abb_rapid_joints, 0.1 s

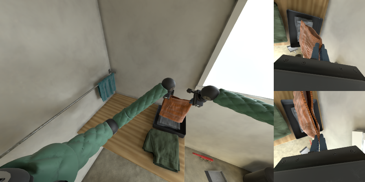R joints 66 68 -75 123 53 -69 -19, 731 -341 1190, 52 5 -85, 84 -21 50, 5. L joints 44 4 -48 103 22 -101 131, 775 -161 1191, 47 -18 -87, 84 -21 50, 6. Torso joints 932. Base. Head 9 37. Camera 151 5 1705, 78 12 -61, 15 -99 -1
T_ROB_R: MoveAbsJ [66.1,67.8,-75.3,123.3,52.8,-68.7,-19.0], vmax, fine, tool0;
T_ROB_R: g_MoveTo 4.8;
T_ROB_L: MoveAbsJ [43.9,4.2,-47.8,103.5,21.7,-101.4,131.2], vmax, fine, tool0;
T_ROB_L: g_MoveTo 6.4;
Set_torso [932.4];
Set_base [0.0,0.0,0.0];
Set_head [8.6,37.2];

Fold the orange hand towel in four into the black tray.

T_ROB_R: MoveAbsJ [66.2,67.7,-75.2,123.4,52.7,-68.8,-18.7], vmax, fine, tool0;
T_ROB_R: g_MoveTo 0.0;
T_ROB_L: MoveAbsJ [43.9,4.3,-47.8,103.6,21.8,-101.5,131.1], vmax, fine, tool0;
T_ROB_L: g_MoveTo 5.0;
Set_base [0.1,-0.2,0.0];
